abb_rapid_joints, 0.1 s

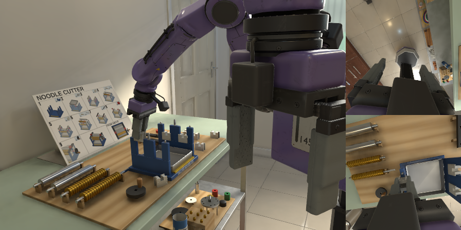R joints 146 -14 -55 123 63 -49 -9, 362 -516 151, 13 -21 -97, -85 -52 0, 19. L joints 151 32 51 97 -8 -107 80, 461 158 318, 0 0 -100, 0 -100 0, 94. Torso joints 744. Base. Camera 673 349 456, -44 -86 -26, -89 46 -4
T_ROB_R: MoveAbsJ [146.0,-14.0,-54.6,122.9,63.3,-48.7,-8.7], vmax, fine, tool0;
T_ROB_R: g_MoveTo 18.8;
T_ROB_L: MoveAbsJ [150.7,32.5,50.9,96.6,-8.3,-107.1,79.6], vmax, fine, tool0;
T_ROB_L: g_MoveTo 94.0;
Set_torso [743.6];
Set_base [0.0,0.0,0.0];

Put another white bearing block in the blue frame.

T_ROB_R: MoveAbsJ [145.5,-13.1,-53.8,123.3,63.9,-46.9,-10.1], vmax, fine, tool0;
T_ROB_R: g_MoveTo 0.0;
